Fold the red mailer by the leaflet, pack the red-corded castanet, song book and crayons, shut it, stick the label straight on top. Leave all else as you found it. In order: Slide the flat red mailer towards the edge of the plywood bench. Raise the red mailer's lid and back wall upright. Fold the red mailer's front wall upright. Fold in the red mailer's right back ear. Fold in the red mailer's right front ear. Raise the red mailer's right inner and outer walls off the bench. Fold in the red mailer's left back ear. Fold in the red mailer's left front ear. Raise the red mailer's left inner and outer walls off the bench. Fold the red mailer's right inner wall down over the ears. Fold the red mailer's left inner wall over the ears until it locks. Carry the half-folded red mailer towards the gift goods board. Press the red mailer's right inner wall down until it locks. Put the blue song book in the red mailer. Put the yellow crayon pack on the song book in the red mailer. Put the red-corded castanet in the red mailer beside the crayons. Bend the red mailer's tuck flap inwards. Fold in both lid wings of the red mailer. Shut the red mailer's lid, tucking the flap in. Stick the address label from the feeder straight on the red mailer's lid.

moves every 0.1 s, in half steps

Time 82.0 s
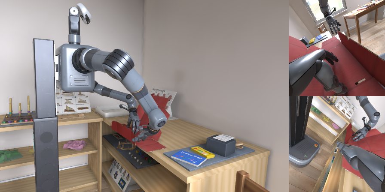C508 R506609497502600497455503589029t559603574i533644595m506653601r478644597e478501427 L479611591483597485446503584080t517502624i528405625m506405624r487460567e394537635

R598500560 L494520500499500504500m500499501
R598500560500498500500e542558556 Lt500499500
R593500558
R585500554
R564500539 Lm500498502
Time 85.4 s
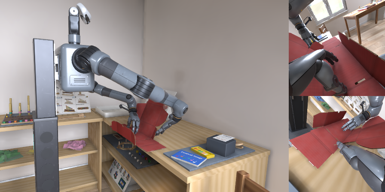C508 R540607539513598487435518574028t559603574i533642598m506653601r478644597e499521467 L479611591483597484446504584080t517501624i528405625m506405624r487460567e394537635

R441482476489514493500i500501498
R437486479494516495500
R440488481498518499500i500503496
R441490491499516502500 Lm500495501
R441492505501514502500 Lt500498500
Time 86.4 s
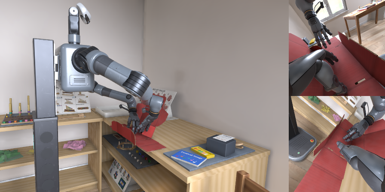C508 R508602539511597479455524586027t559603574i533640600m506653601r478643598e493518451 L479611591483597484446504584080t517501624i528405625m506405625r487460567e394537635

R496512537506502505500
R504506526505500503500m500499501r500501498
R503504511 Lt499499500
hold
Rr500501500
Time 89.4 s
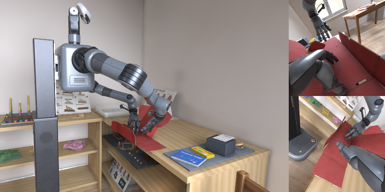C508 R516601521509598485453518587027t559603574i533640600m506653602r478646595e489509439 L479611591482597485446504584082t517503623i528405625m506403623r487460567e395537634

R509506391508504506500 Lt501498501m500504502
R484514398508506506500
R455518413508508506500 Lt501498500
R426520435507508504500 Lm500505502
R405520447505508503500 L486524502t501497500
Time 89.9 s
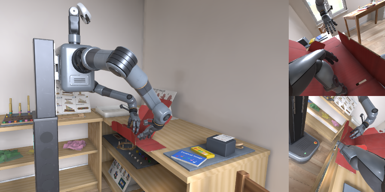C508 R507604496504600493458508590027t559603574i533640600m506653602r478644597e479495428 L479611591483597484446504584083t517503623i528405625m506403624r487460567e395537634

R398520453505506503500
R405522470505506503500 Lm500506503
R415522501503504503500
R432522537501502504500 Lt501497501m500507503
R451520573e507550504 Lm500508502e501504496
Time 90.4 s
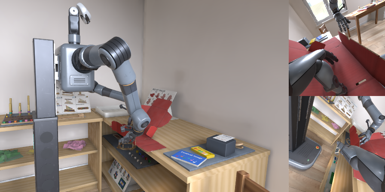C508 R485609491502600496462504592027t559603574i533640600m506653602r478644597e475490424 L479611591483597484446504584082t517502623i528405625m506403625r487460567e394537634

R482514579
R516506560 Lt501496500
R543498537498498499500 Lm500509501
R556490527491496497500
R559484528486492494500r500500499
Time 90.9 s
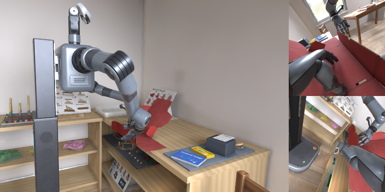C508 R486611506502600495461506592027t559603574i533640600m506653602r478644597e478500427 L479611591483597484446505584082t517502623i528405625m506403625r487460567e394537634

R556480533483488491500 Lm500509501
R553478538483486491500r500500499 Lt501495501m500510501
R555480544485486492500r500501500
R553482551490486495500r500503497
R546486557494486495500 Lt500495501
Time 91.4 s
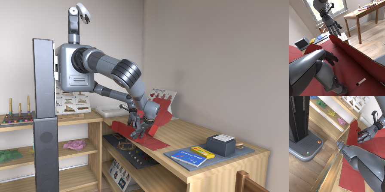C508 R500606514511598481450522584027t559603574i533640600m506653602r479640602e485508435 L479611591483597484445504584079t518502623i528405625m506409624r487460567e394537634

R539488566497486497500r499505494 Lm500502502
R526488572499484498500r499508491 Lt499495501m500498503
R517492576500482500500r499511488 Lm500494503
R509498579502482499500r499513486 Lt498495501m500490504
R500506577502486501500 Lm500485504
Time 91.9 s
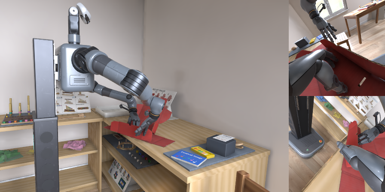C508 R508603530516597481436525573027t559603574i533640600m506653602r479633609e492516448 L479611591483597485445503584071t518500624i528405625m506420623r487460567e394537634

R489510574505486503500r498515483 Lm500481504
R479512563505488503500r498514484 Lt499498500m500477503
R465514544504490505500r498517481 Lm500475502
R466514531r498521476 Lm500471502
R470516524499494504500r497527471 Lt500500499m500468501
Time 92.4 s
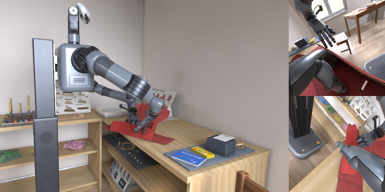C508 R507604541517598487432521570027t559603574i533640600m506653602r481622617e494521454 L478611591483597485445503584070t516499624i528406625m506420623r487460567e394537635

Rr497531466 Lm500465500
R475516520 Li500499499m500464499
Rr497531466 L494526495502502506500t500501500m500467498
Rr497526469 Lm500474498
hold
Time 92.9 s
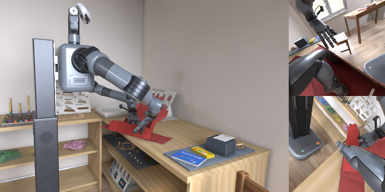C508 R505605541516598487431521570027t559603573i533640600m506653602r480632610e494522455 L478611591482597485445503584092t518505623i528406625m506388623r487460567e394537635

Rr498518476 L496520495t498493501m500500501
Ri500503496r498521474 Lt498492502m500507503
Rr498522474 Lt497490501m500511503
Rr498522474 Lt497489501m500514503
Rr498522472 Lt498488501m500515503
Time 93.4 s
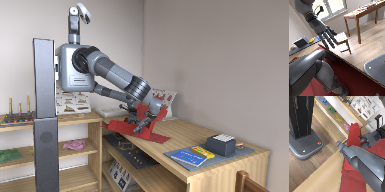C508 R504606542516597484431522568027t559603574i533641599m506653602r479637600e494523456 L478611591482597485445503584092t517506623i528405624m506390623r487460567e394537634

Rr498519475 Lt498488501m500515503
Rr498518473 Lm500514503
Rr499513481 Lt499492501m500510503
Li500499501m500509503
Rr499511484 Lt500494501m500508502
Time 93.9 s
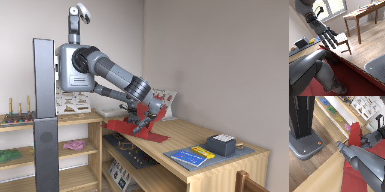C508 R504606542516597484430523568027t559603574i533641599m506653602r478646592e494523456 L478611591483597484446504584079t516501623i528406624m506403624r487460567e394537634

R492498509r499511485
R490498503r499510485
R487498491 L490522503t501494500i500499499
R488500474506498505500 L490512503t501494501
R500508452507500508500r500497505 L490504507502498506500t501495501i500501500
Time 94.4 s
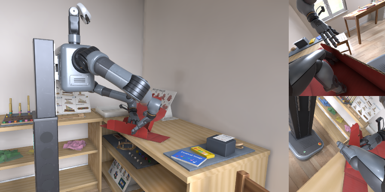C508 R502606539515598486429520568027t559603574i533641599m506653602r477654582e493521453 L478611591483597484446504584077t516498624i528404625m506404625r487460567e394537634

R514516435512502513500r501492513 L484494517502490506500t501498501i500501500
R519520432517504516500r501491513e483476457 L479488534504480505500t500504500
R518516442515504514500 L475492549502468501500t500505499m500502500
R514512462509502510500 L472498559502462499500t500505499m500496499
R505508482r500499500 L470504559500462500500m500495499
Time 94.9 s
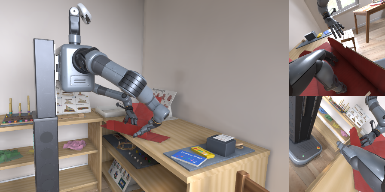C508 R506610525503600497429504571027t559603574i533641599m506653602r478642600e489517443 L473609600484597482429502570076t516500624i528406625m506410626r487460567e382535639

Rr500499500 L477508549500468500500m500495499
R500500500500500500500r500499500 L484518530500480500500
Rr500504495 L494522514500492500500
L495524506
L497524505
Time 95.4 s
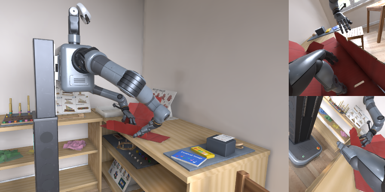C508 R506609524503600498429503571027t559603574i533641599m506653602r479640603e489517443 L470611607489597478419503558079t517501624i528405625m506405624r487460567e374534639

R503504503 L497524505
hold
hold
Lm500499502
R506502507
R511504516
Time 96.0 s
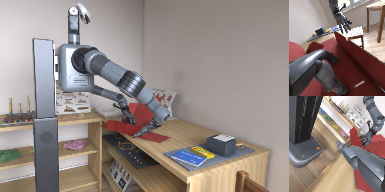C508 R506610524503600498429503571027t559603574i533641599m506653602r478641601e489517443 L470611607489597479419504558080t517502623i528405625m506406624r487460567e375534639

R516508526 L496524507502498506500m500498502
R525510541
R529508548498498499500
R532500551491496492500 Lm500498502
R531492549488494487500
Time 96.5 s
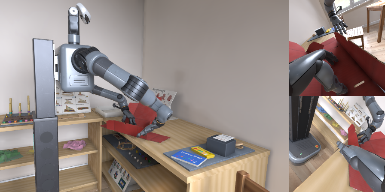C508 R512611534505600495428507570027t559603574i533641599m506653602r478641601e493522453 L470611607490597479419504558080t517502623i528405625m506406624r487460567e374534639

R530484550488490487500 Lm500498503
R525484547488488487500 Lm500497503
R518488540491490490500r500504494 Lt499499500
R513492529494494493500 Lm500497502
Rr499505493
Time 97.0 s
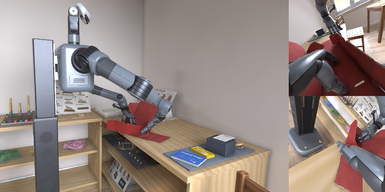C508 R517607544516598487424521562027t559603574i533641599m506653602r479641601e497523463 L470611607490597478419505558079t517501624i528405625m506405625r487460567e374534639

Rr499505493
Rr499505492
Rr499504492
Lm500497501
Rr500500497
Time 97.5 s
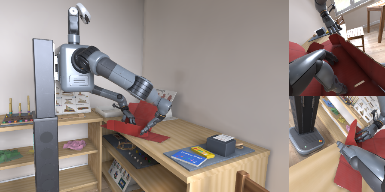C508 R517607544517598487424521562027t559603574i533641599m506653602r478644597e497523463 L470611607490597478419505558079t517501623i528405625m506405625r487460567e374534639

R504502505r500502495
R508500512500498500500 Lm500497501
R513496521498496499500r500502497
R517490535498492499500r500502498
R521486548497490497500r500502499
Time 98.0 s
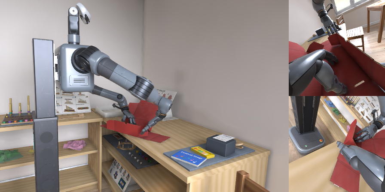C508 R519606547518597487422522559027t559603574i533641599m506653602r478644593e499523467 L470611607490597479419504558080t517501623i528405625m506405624r487460567e374534639

R517488557497486497500r500502500 Lm500496502
R508492560498484499500
R498496561500484500500e509498558
R493498561500484500500m500501499r500499503 Lt498500501
R489502562500484500500r500498503
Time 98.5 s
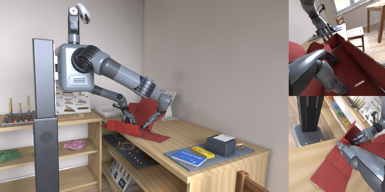C508 R520603563522597489415524547026t559603574i533641599m506651603r478646594e501523483 L470611607490597479419504558079t517501624i528405625m506405625r487460567e374534639

R484508559500484500500m500502498r500498503
R478510551501486502500m500502498
R470512540501488504500m500502498 Lt498501499
R470512526501490504500i500502497m500500499
R472510512501494504500i500502496m500499501 Lm500495501
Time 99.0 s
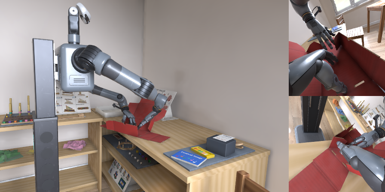C508 R513605574521597492409522536027t559603574i533640600m506654601r478645597e500525494 L470611607490597479418504558079t517501624i528405625m506405625r487460567e374534639

R485508505501496504500i500503496
Ri500504494 Lt498501499
hold
Ri501504494
Ri500503494
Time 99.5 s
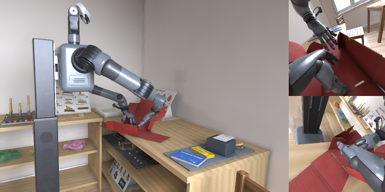C508 R510605574520598493408521534027t559603574i533641599m506653602r478645597e499526494 L470611607490597479418504558080t517501623i528405625m506405624r487460567e374534639

Ri500503493
hold
Ri500502495
Ri500501498
Ri500501500
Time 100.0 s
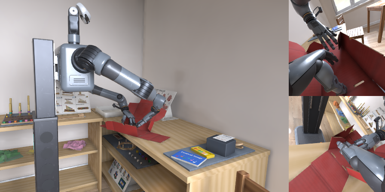C508 R510605574520598493408521535028t559603574i534643592m506653602r478645597e499526494 L470611607490597479418504558080t517501623i528405625m506405624r487460567e374534639

Lt499501500
Ri500500501
Ri500500501
Ri500500502
Ri500499502
R504506505 Lt499502500
Ri500499501
hold
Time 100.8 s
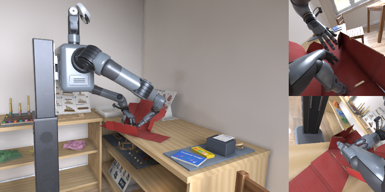C508 R510606575519598493408521535028t559603574i533643596m506653602r478645597e499526494 L470611607490597479418504558079t517501624i528405625m506405624r487460567e374534639

R505502503i500501500
Ri500500501
R506502500500502500500
R515498493500504500500
R528494483500508500500
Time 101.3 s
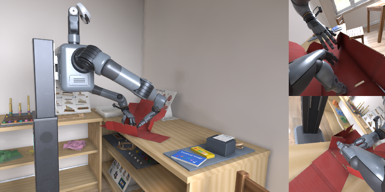C508 R512605573520598493409521537028t559603574i533643597m506653602r478644597e499526493 L470611607490597479419504558079t517501624i528405625m506405624r487460567e374534639

R545488470500514500500 Lt498502500
R560484455499518502500
R571484445501520504500
R580488438501526504500e510480457
R580490440498534501500
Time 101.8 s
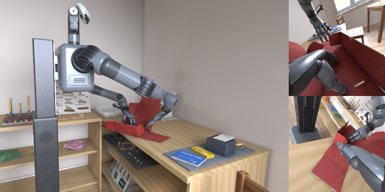C508 R527601561517598490416519552028t559603574i533643597m506653602r478644597e502522483 L470611607490597479418504558079t517501624i528405625m506405624r487460567e374534639

R577492450495542497500
R565498466492550494500 Lt498503499
R554504484489554493500 Lm500494502
R534512511489556491500
R523522529488552493500 L497524505t499502499m500494501
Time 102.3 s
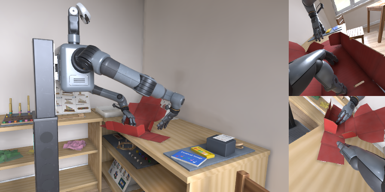C508 R542600553514596476450528582028t559603574i533643597m506653602r478644597e502520478 L470611607490597479418504558081t516502624i528405625m506405625r487460567e374534639

R515532535490542495500 L498520507t499501499m500494501
R512538532493530496500 L498514507
R507542523495516497500 L500504506
R503538511 L502496506t501500500
R501526504 L501492504t501499501
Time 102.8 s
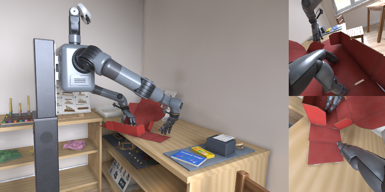C508 R545610559510594467471535589028t559603574i533643597m506653602r478644597e501524487 L469610608488597479418502557084t516503623i528405625m506400626r487460567e374533640

R499514498 L503492503m500500501
R494506493 L504494505m500504499
R490504486 Lm500505499
R487502479500500500500 L497500497500504500500
R485502471e501492462 L495502491500508500500
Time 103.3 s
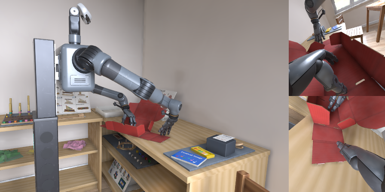C508 R543611556510594468471534590029t559603574i533643597m506654600r478644597e500525483 L470609609487597479419502558081t516502624i528405625m506404625r487460567e374533640

R483502463 L495500491500512500500
R479502458 L496500493500514500500
R477502457m500498502 L496500495500516500500
R477502457 L499500496498518501500
R477502457 L499500496498518501500
